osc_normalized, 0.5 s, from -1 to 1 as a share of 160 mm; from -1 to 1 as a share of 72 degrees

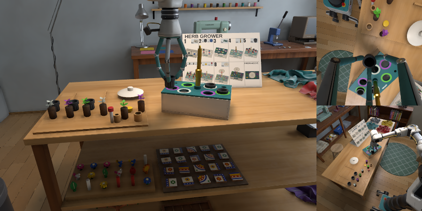R 488 -428 165, 0 0 -100, 96 -29 0, 39, tips 0 -26 199, 23 14 199, -23 13 199. Base. Camera -301 -303 408, 91 -9 -41, -11 -99 -2

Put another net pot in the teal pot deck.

[0.017, -0.698, 0.060, -0.003, -0.001, 0.089, 0.72, 0.000, 0.000, 0.000, 0.000, 0.000, 0.000, 0.000, 0.000, 0.000, 0.000, 0.000, 0.000]
